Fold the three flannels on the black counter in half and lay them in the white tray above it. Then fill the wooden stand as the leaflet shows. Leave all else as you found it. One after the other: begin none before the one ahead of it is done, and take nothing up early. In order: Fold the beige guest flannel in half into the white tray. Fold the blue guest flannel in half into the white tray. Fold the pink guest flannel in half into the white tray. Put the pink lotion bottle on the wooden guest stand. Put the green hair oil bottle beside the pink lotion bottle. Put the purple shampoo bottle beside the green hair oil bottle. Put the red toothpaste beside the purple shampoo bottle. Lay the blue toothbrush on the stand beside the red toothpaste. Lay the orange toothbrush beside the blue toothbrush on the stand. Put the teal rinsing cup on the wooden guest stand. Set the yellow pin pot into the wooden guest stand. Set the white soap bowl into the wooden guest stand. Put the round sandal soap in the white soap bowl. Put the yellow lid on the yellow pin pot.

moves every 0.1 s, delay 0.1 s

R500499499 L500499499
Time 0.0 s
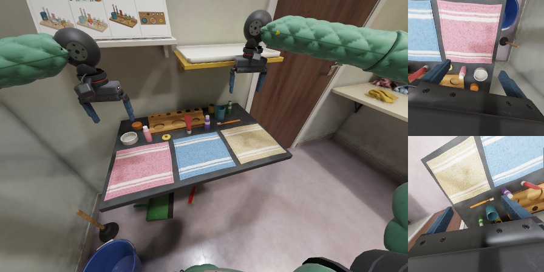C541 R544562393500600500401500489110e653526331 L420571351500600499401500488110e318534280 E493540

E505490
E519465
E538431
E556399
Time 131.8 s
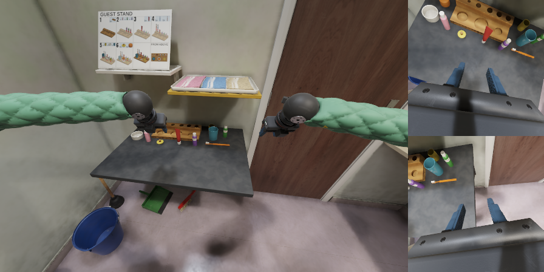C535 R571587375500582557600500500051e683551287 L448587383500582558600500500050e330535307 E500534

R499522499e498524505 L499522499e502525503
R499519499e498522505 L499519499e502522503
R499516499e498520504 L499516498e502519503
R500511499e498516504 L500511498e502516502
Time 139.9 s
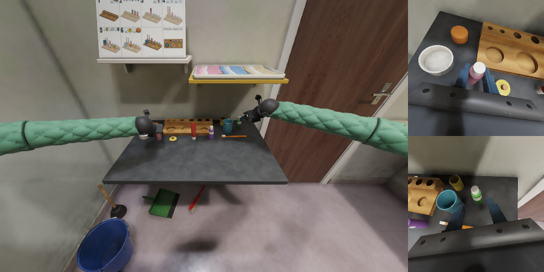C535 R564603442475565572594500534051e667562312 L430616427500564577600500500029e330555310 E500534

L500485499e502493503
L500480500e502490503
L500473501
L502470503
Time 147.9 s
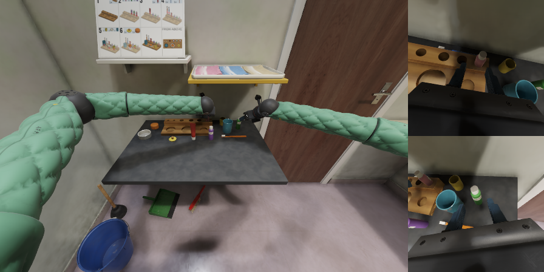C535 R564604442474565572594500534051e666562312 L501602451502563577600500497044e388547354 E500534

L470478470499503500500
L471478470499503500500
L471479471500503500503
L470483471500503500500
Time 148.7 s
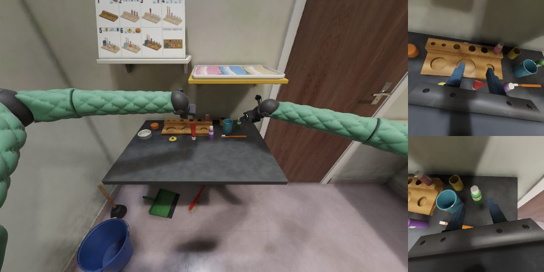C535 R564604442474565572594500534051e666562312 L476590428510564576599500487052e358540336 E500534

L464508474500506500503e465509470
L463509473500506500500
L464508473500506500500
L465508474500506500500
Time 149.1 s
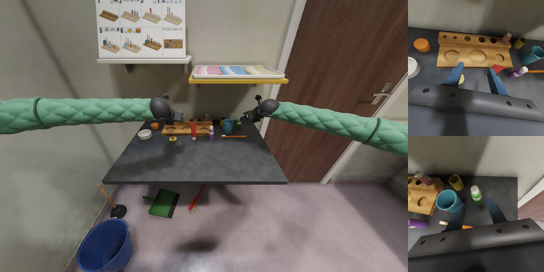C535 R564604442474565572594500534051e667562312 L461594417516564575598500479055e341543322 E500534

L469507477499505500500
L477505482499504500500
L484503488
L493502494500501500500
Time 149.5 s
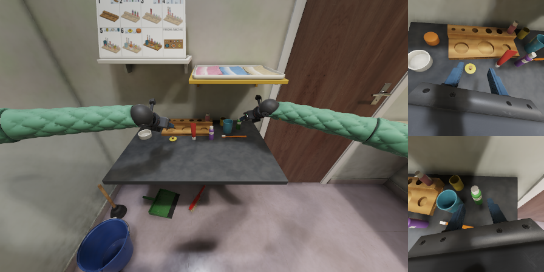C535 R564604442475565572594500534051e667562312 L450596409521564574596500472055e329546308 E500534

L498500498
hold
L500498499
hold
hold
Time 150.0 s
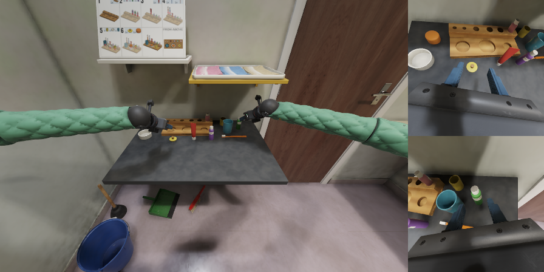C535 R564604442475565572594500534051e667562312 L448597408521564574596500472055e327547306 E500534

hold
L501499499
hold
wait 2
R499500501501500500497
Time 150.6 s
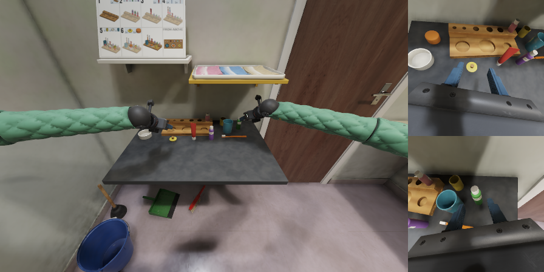C535 R564604442475565572594500534051e667562312 L449597408521564574596500472055e327547306 E500534

R498503504
R497507508
R496509512
R495511514
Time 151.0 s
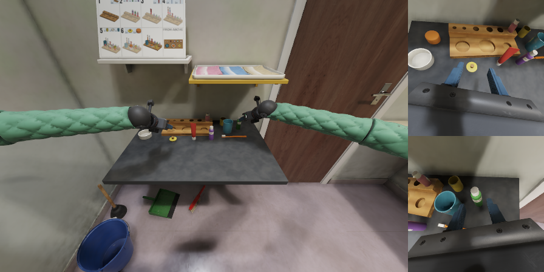C535 R563607446474564572594499534048e665564315 L449597408521564574596500472055e327547306 E500534

R495511515
R494512514e486504516
R495512514e486505516 Le502498504
R495511514500500501500
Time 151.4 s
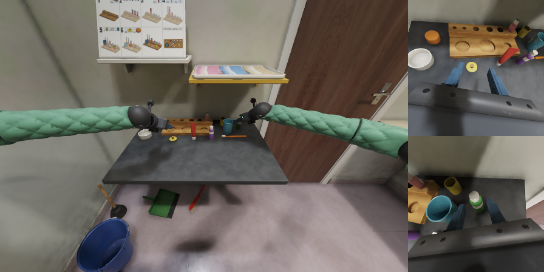C535 R561611452474564572594499534048e662565318 L449597408521564574596500472055e327546306 E500534

R495509513
R498509509
R498505506
hold
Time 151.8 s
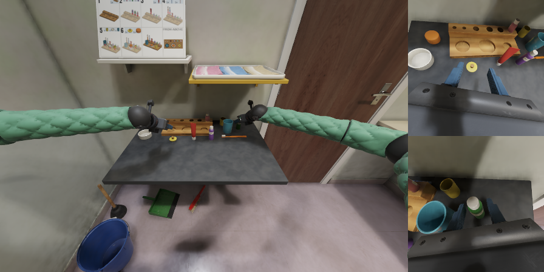C535 R560616457474564572594500534048e658568322 L449597408521564574596500472055e327546306 E500534

hold
hold
R500498499
R500499499500500500490
R499499499
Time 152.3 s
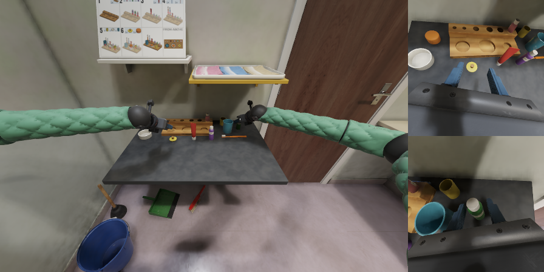C535 R559617457474564572594500534048e657568323 L449597408521564574596500472055e327546306 E500534

R499498499500500500473
hold
hold
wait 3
R500496498
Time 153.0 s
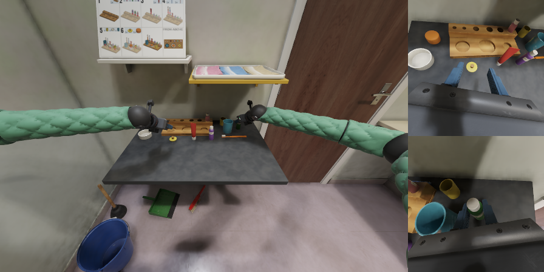C535 R559617457474564572594500534029e657568323 L449597408521564574596500472055e327546306 E500534

R500492499
R500486499
R500481500
R500476501
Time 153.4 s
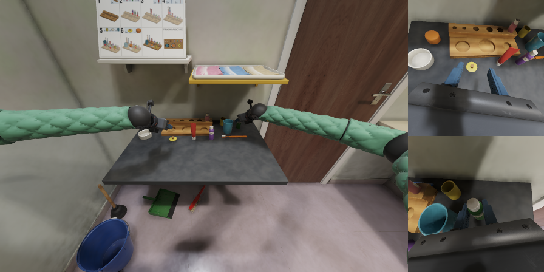C535 R559613457474564572594500534029e657567323 L449597408521564574596500472055e327546306 E500534

R498472504e492488509
R491473507500501500500
R484476510500503500500
R474486510500505499500
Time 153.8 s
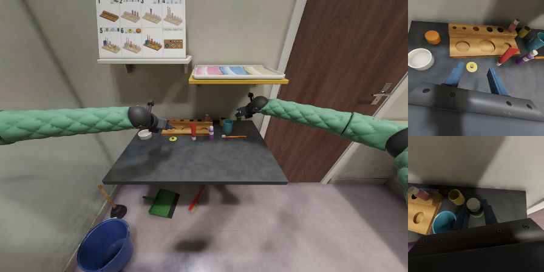C535 R558604459474564572594501533029e656563325 L449597408521564574596500472055e327546306 E500534

R466490510501506500500
R461495506501507500500e467502528
R461497502500507500500e466501527
R460497497500507500500e467501525
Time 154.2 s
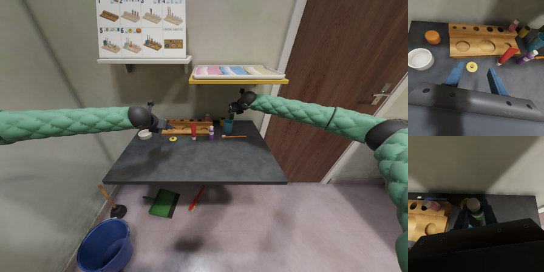C535 R545600463480564574597500526029e646562333 L449597408521564574596500472055e328546305 E500534

R460498494500507500500
R460499490500508500500
R462497488500508500500
R463498486500507500500
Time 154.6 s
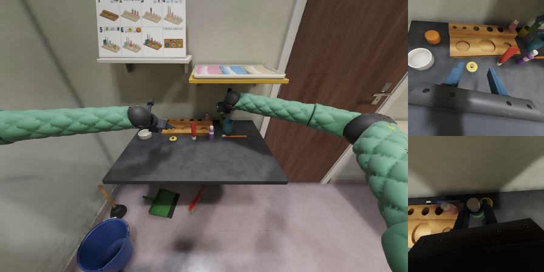C535 R528600462488564576599500515029e635561342 L449597408522564574596500472055e328546305 E500534

R463499487500507500500e466504519
R464498490501508500500e464501519
R466498494501509500500e460500520
R468499499500509500500
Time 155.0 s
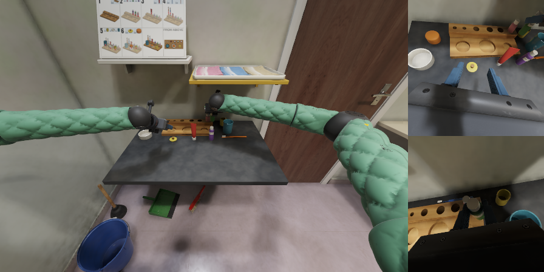C535 R512601457497564577600500504029e622563349 L449598408522564574596500472055e328546305 E500534

R470499504500509500500
R475498510500506500500
R480499514500504500500
R484499518
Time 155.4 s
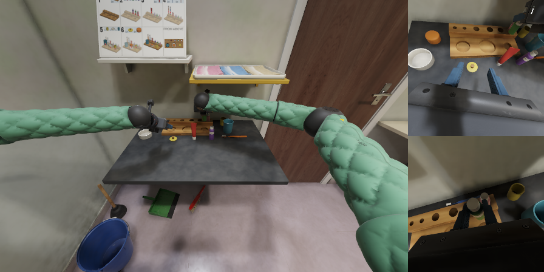C535 R499600460506564576600500492029e605562357 L449597408522564574596500472055e328546305 E500534

R487500518
R492503514
R496505508
R499505503
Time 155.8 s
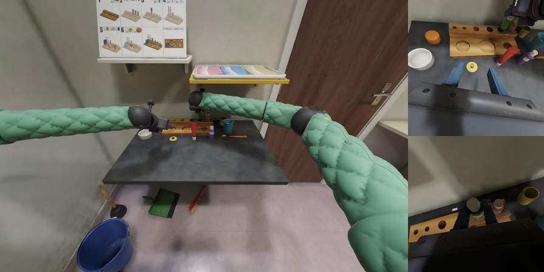C535 R494601466507564576600500491029e599563359 L449597408522564574596500472055e328546305 E500534

R500503500
hold
hold
hold
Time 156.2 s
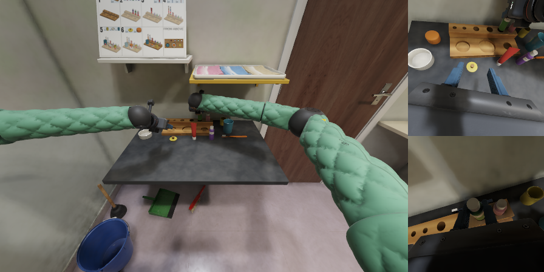C535 R493603467507564576600500491029e598564359 L449597408522564574596500472055e328546306 E500534

hold
hold
R502497499
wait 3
R500499499
R500500500
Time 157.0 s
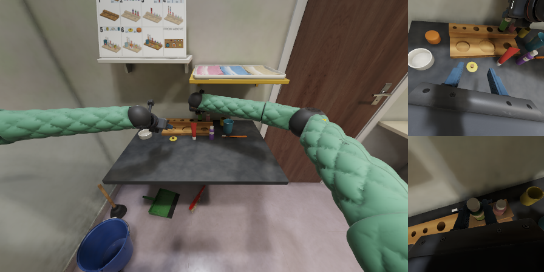C535 R493603467507564576600500491029e598564359 L449597408522564574596500472055e328546305 E500534

R501502500
R501503499
R501504499
R501504499
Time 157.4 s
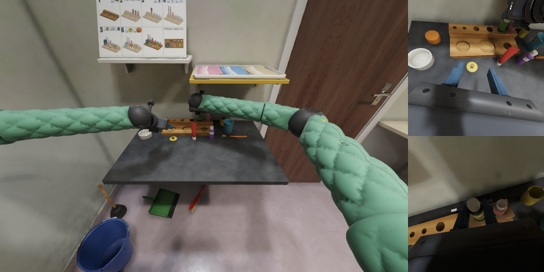C535 R493604468507564576600500491029e598565359 L449597408522564574596500472055e328546305 E500534

R501506499
R501507499
R500509499
R500510498e492507502
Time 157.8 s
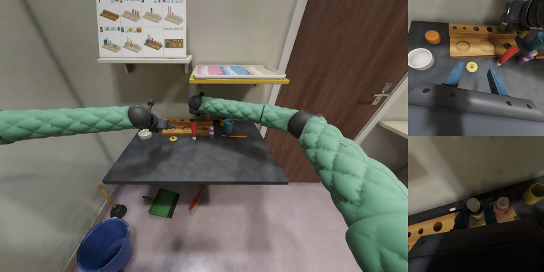C535 R493607468507564577600500491029e597566359 L449597408522564574596500472055e328546305 E500534

R501510498e494506501
R502509499
R502507499
R501505499
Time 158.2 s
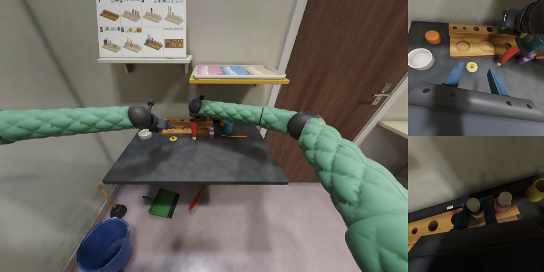C535 R493612468507564576600500491029e597568359 L449597408522564574596500472055e328546305 E500534

R500502499
R500501499
R501500499
hold
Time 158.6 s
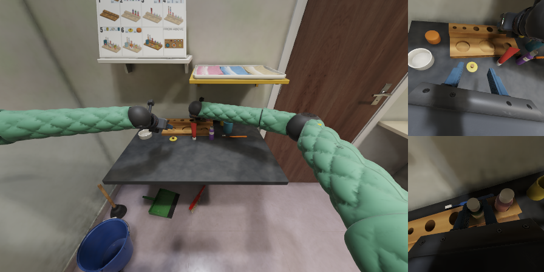C535 R493615468507564577600500491029e597569359 L449597408522564574596500472055e328546305 E500534

hold
hold
R501499499500500500512
hold
hold
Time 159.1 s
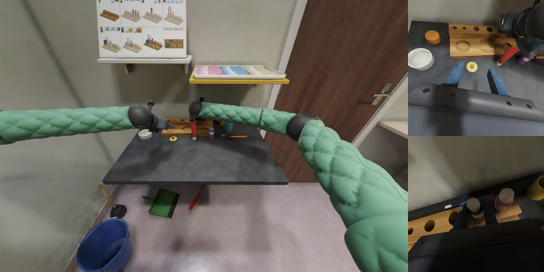C535 R493615468507564577600500491030e597569359 L449597408522564574596500472055e328546306 E500534

hold
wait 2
R501496497
R500493494
R500489489
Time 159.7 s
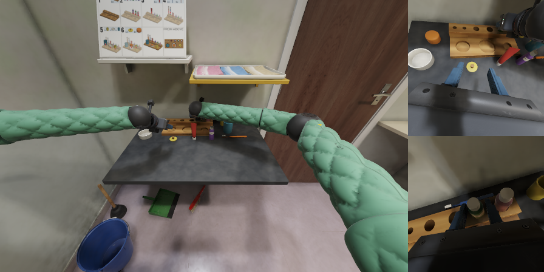C535 R493614467507564577600500491041e597569359 L449597408522564574596500472055e328546305 E500534

R499487485
R500485483
R501483481500500500503
R506482479500499500500
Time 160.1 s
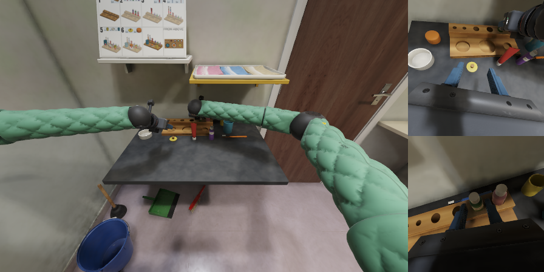C535 R493609461507564577600500491041e600567358 L449597408522564574596500472055e328546306 E500534

R511481476500498500506
R518479472500497500500e524492492
R522477470500497500500e528491490
R523477470500497500500e528491489
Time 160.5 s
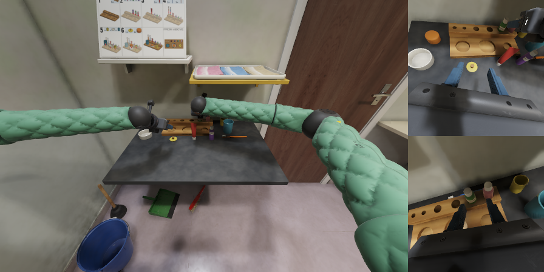C535 R498602451504564577600500494047e609564355 L449598408522564574596500472055e328546306 E500534

R523480469499496500503e530494487
R522486468e528495487
R520496466500498500500
R516507467
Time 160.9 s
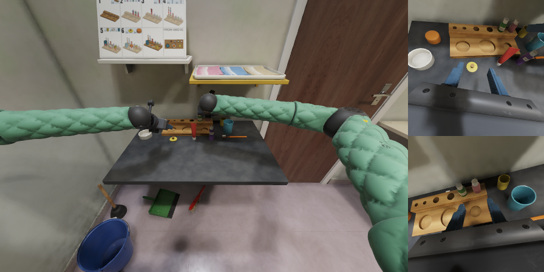C535 R507595438501564577600500499050e622559350 L449597408522564574596500472055e328546306 E500534

R514513468
R510513475
R507510483
R504504492
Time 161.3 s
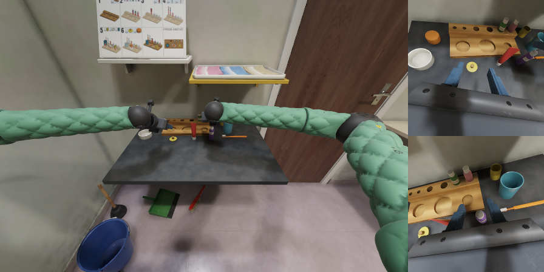C535 R511600427501564577600500499050e630562345 L449597408522564574596500472055e328546306 E500534

hold
hold
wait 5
R500501499
R500505499500499500497
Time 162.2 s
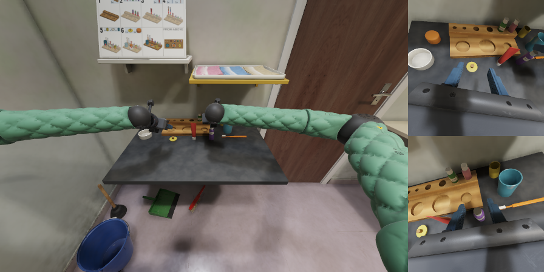C535 R512601426501564577600500499050e632563344 L449597408522564574596500472055e328546306 E500534

R501511499e498505501
R501516500500500501500
R500518500
R500520499499500500497
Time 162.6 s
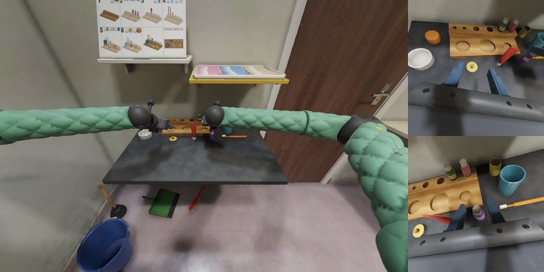C535 R512605426500564577600500500047e632564344 L449597408522564574596500472055e328546306 E500534

R501519499
R501517500
R500513499
R500508499
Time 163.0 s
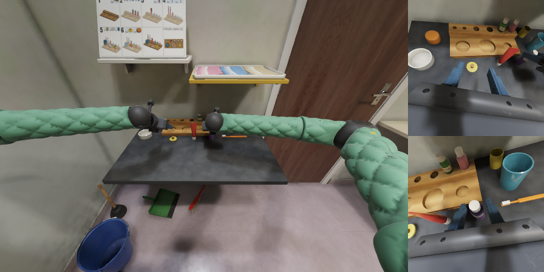C535 R512615426500565576600500500044e631570344 L449597408522564574596500472055e328546306 E500534

R501503499
hold
hold
hold
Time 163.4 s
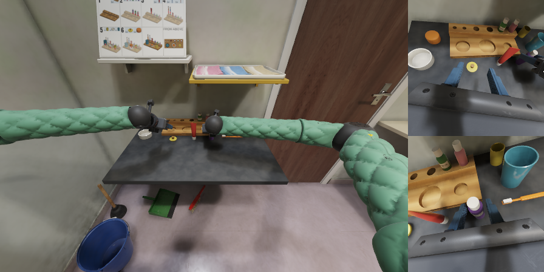C535 R512616426500565576600500500044e631571344 L449597408522564574596500472055e328546306 E500534

R501498499500500500494
hold
hold
hold
R501499499500500500482
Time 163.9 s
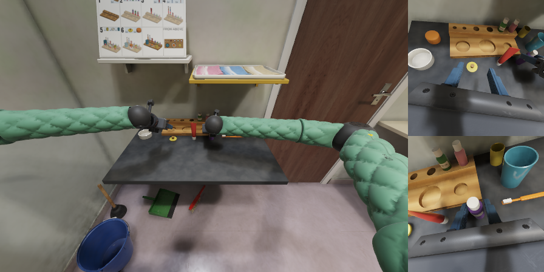C535 R512616426500565576600500500038e631571344 L449597408522564574596500472055e328546306 E500534

hold
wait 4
R501496499
R501492499
R501486500e498493502
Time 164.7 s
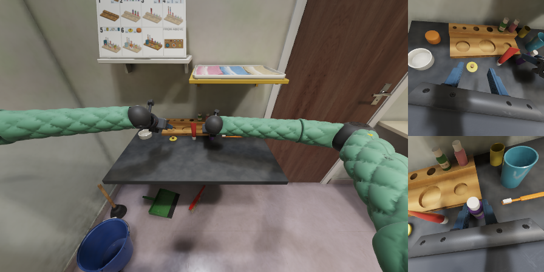C535 R512616426500565576600500500029e631571344 L449597408522564574596500472055e328546306 E500534

R500481500e499490502
R499476502e497489503
R498476506
R495475511500499500500
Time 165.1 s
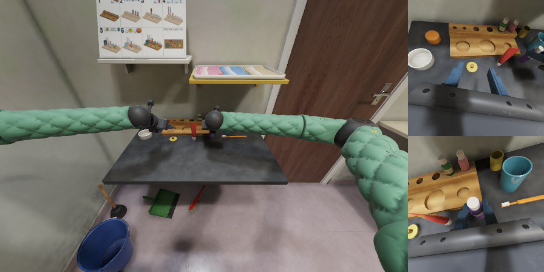C535 R511610427500565576600500500029e631567344 L449597408522564574596500472055e328546306 E500534

R490477515500498501500
R482484520501496501500
R475490523501495500500
R470494524501493500500e471499515
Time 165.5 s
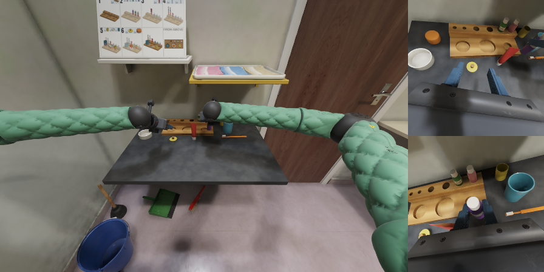C535 R507602433497565576600501503029e627563347 L449597408522564574596500472055e328546306 E500534

R468496524500493500500e469500515
R467497525500492500500e467502515
R468498525500492501500e467504514
R470498526501493501500e470502512
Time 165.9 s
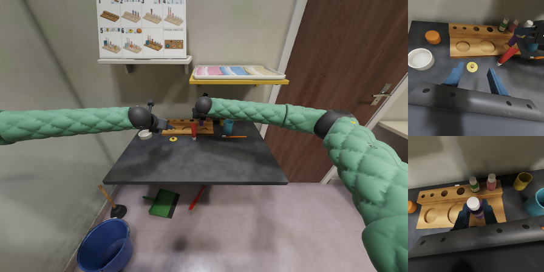C535 R494601444490565575599500513029e615563353 L449598408522564574596500472055e328546306 E500534

R474497526501494501500e468503512
R480498526501495500500
R486499526500496500500
R490501525500497500500
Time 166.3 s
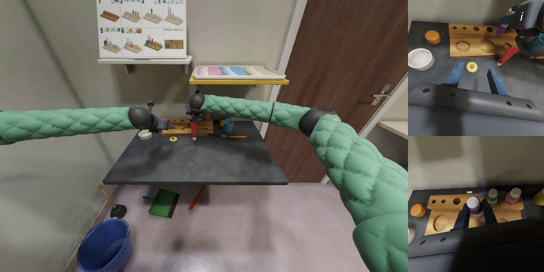C535 R482601456483565575598500521029e604563357 L449598408522564574596500472055e328546306 E500534

R491500523501497500500
R493502516
R497505510
R499505504500499501500
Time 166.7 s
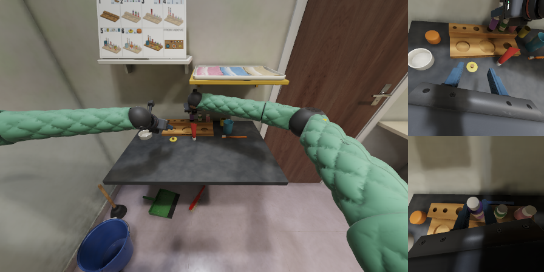C535 R478602465481565574597500525029e597564359 L449598408521564574596500472055e328546306 E500534

R501503500
R502501499500500500500
hold
hold
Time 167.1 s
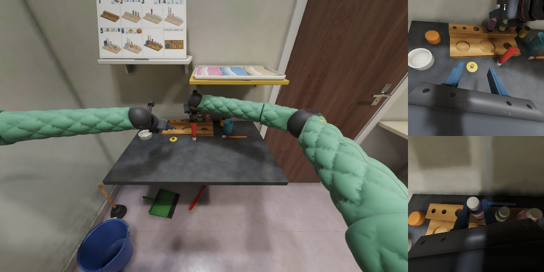C535 R478604467480564574597500526029e597565359 L449598407522564574596500472055e328546306 E500534

hold
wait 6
R501499499
R502501499
R502503499
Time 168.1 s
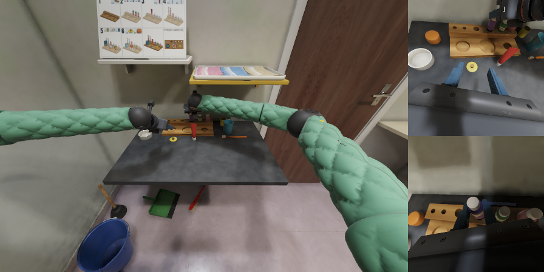C535 R478605467480565574597500526029e597565359 L449598408522564574596500472055e328546306 E500534

R501504499
R501505499
R501506499
R501506499e493504502
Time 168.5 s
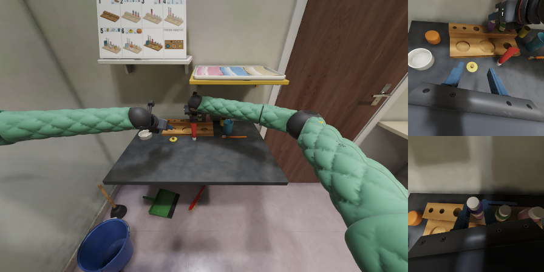C535 R478607467480565574597500526029e597567359 L449598408522564574596500472055e328546306 E500534

R501508499
R501508499
R501510498
R501510498
